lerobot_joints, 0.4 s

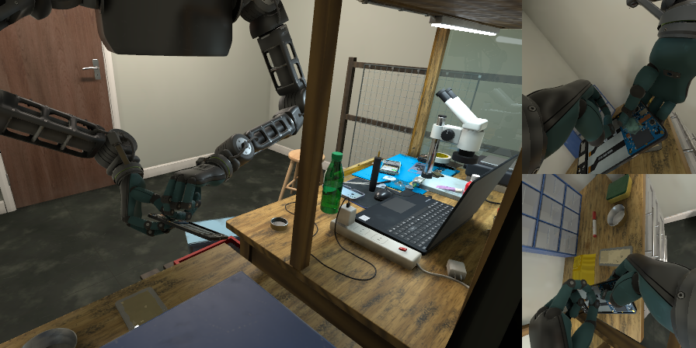R joints 52 50 -124 122 -32 -71 -126, 362 -125 169, 70 69 -22, 40 -62 -68, 0, tips 20 42 123, 21 56 126, 4 52 125, -11 47 119. L joints 15 25 -65 101 -16 -10 36, 398 -125 185, 40 -51 -76, -36 68 -64, 0, tips 17 -41 106, 19 -53 108, 7 -44 67, -10 -41 59. Torso joints 508. Base. Camera 937 -266 516, -79 48 -39, 51 86 4
{"right_j1.pos": 52.4, "right_j2.pos": 49.7, "right_j3.pos": -124.2, "right_j4.pos": 122.5, "right_j5.pos": -32.4, "right_j6.pos": -71.2, "right_j7.pos": -126.5, "right_grip.pos": 0, "right_thumb_x.pos": 20.1, "right_thumb_y.pos": 41.8, "right_thumb_z.pos": 123.3, "right_index_x.pos": 20.6, "right_index_y.pos": 56.3, "right_index_z.pos": 125.6, "right_middle_x.pos": 3.7, "right_middle_y.pos": 51.6, "right_middle_z.pos": 124.9, "right_ring_x.pos": -11.1, "right_ring_y.pos": 47.3, "right_ring_z.pos": 119.0, "left_j1.pos": 14.5, "left_j2.pos": 24.7, "left_j3.pos": -65.3, "left_j4.pos": 101.2, "left_j5.pos": -15.9, "left_j6.pos": -10.4, "left_j7.pos": 35.6, "left_grip.pos": 0, "left_thumb_x.pos": 17.1, "left_thumb_y.pos": -41.2, "left_thumb_z.pos": 105.8, "left_index_x.pos": 19.0, "left_index_y.pos": -52.8, "left_index_z.pos": 107.9, "left_middle_x.pos": 6.5, "left_middle_y.pos": -43.9, "left_middle_z.pos": 66.8, "left_ring_x.pos": -9.9, "left_ring_y.pos": -41.3, "left_ring_z.pos": 58.8, "t1.pos": 507.7, "forward.pos": 0.0, "left.pos": 0.0, "turn_left.pos": 0.0}

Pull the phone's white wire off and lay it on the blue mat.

{"right_j1.pos": 52.4, "right_j2.pos": 49.7, "right_j3.pos": -124.2, "right_j4.pos": 122.5, "right_j5.pos": -32.5, "right_j6.pos": -71.2, "right_j7.pos": -126.4, "right_grip.pos": 0, "right_thumb_x.pos": 11.9, "right_thumb_y.pos": 78.3, "right_thumb_z.pos": 100.9, "right_index_x.pos": 18.9, "right_index_y.pos": 26.8, "right_index_z.pos": 108.9, "right_middle_x.pos": 4.8, "right_middle_y.pos": 41.1, "right_middle_z.pos": 119.2, "right_ring_x.pos": -10.9, "right_ring_y.pos": 43.8, "right_ring_z.pos": 117.2, "left_j1.pos": 19.3, "left_j2.pos": 26.2, "left_j3.pos": -69.1, "left_j4.pos": 100.1, "left_j5.pos": -11.0, "left_j6.pos": -9.0, "left_j7.pos": 37.7, "left_grip.pos": 1, "left_thumb_x.pos": 18.1, "left_thumb_y.pos": -37.2, "left_thumb_z.pos": 105.8, "left_index_x.pos": 19.0, "left_index_y.pos": -56.8, "left_index_z.pos": 107.9, "left_middle_x.pos": 6.6, "left_middle_y.pos": -45.0, "left_middle_z.pos": 71.9, "left_ring_x.pos": -9.9, "left_ring_y.pos": -39.9, "left_ring_z.pos": 66.5, "t1.pos": 507.7, "forward.pos": 0.0, "left.pos": 0.0, "turn_left.pos": 0.0}
